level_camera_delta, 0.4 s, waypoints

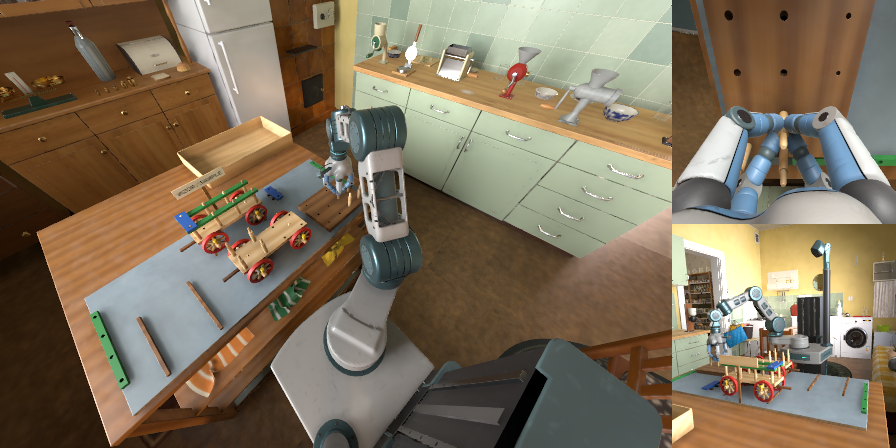R 10 628 671, 0 100 0, -5 0 100, 7, tips 0 -13 156, 13 0 156, 0 12 157, -13 0 156. Base. Camera 1490, 0 79 62, 100 0 0

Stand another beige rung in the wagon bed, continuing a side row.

R493458494500500500493t500513493i481500489m500479487r520500488 B500500500
